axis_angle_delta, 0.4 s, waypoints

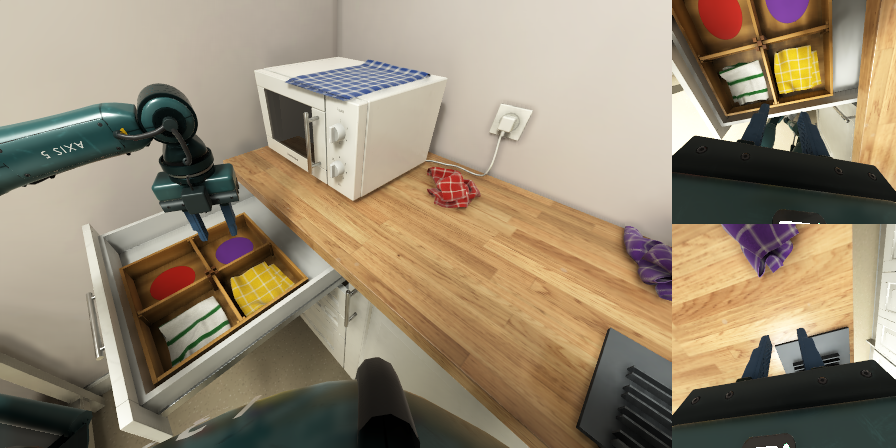R 403 -516 271, 0 1 -100, -70 -72 0, 36. L 413 275 264, 1 1 -100, 41 -91 0, 41. Base. Head 8 42. Camera 112 12 582, 73 10 -67, 14 -99 0

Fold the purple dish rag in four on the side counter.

right position: 2.7 -6.5 -2.5; rotation: -0.02 -0.02 -1.00 9.1
left position: -0.7 0.5 3.2; rotation: -0.01 0.02 -1.00 8.3; gripper: 3.7
base: 0.0 0.0 0.0
head: 0.1 -0.1
